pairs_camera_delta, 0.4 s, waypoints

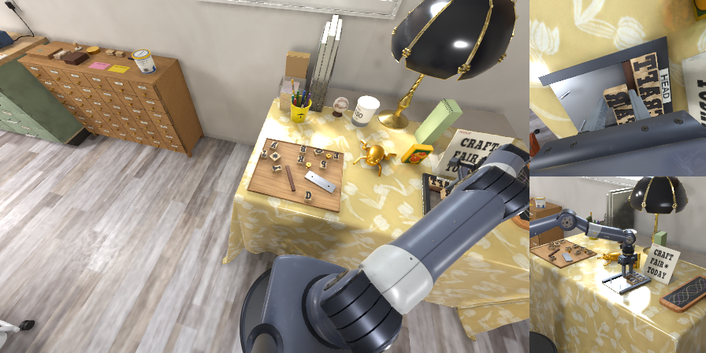R 737 66 793, 0 55 84, 37 -78 51, 41. Base. Camera 751, 0 -56 -83

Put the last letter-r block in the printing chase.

position x=+1 y=+10 z=+15 rotation rx=-0.1 ry=+0.3 rz=-0.2 grip=-6 | base forward=+0 left=+0 turn_left=+0.0
